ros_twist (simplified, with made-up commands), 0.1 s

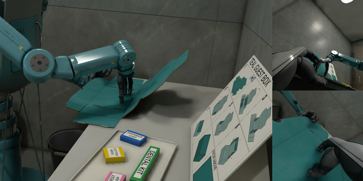R 532 23 17, 1 0 -100, 4 100 0, 70, tips 14 6 124, 21 88 125, 4 94 125. L 391 149 35, 25 -97 1, -73 -20 -66, 61, tips 12 -7 124, 21 -83 126, 4 -83 126. Camera 746 -1101 456, -14 93 -34, 98 17 7

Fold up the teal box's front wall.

right_twist: {linear: {x: 0.000, y: 0.001, z: 0.000}, angular: {x: 0.00, y: 0.00, z: 0.00}}
right_gripper: {position: 0.071}
right_thumb: {thumb_x: 0.000, thumb_y: 0.000, thumb_z: 0.000}
right_index: {index_x: 0.000, index_y: 0.000, index_z: 0.000}
right_middle: {middle_x: 0.000, middle_y: 0.000, middle_z: 0.000}
left_twist: {linear: {x: 0.048, y: -0.011, z: 0.060}, angular: {x: 0.10, y: 0.61, z: -0.07}}
left_gripper: {position: 0.049}
left_thumb: {thumb_x: -0.001, thumb_y: 0.032, thumb_z: -0.002}
left_index: {index_x: 0.000, index_y: 0.000, index_z: 0.000}
left_middle: {middle_x: 0.000, middle_y: 0.000, middle_z: 0.000}
